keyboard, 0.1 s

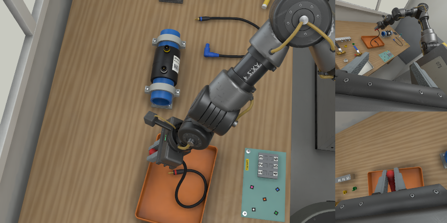R -55 1015 272, -52 86 -5, 15 14 98, 16. L 349 749 -227, -34 36 87, 84 -29 45, 110. Camera 1172, -2 93 36, 100 2 0

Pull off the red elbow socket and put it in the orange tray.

R> d6 f18 w5 k2 e3 x16
